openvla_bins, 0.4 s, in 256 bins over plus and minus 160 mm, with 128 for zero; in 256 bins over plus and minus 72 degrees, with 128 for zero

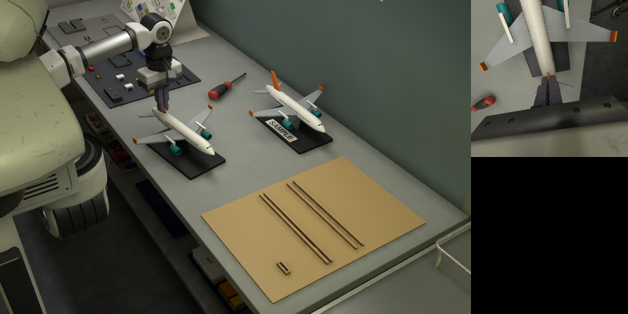R -197 -138 1481, -1 80 60, -75 39 -53, 3. Base. Camera 907, 0 -79 -61

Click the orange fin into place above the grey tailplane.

128 133 132 128 128 128 1 128 128 128
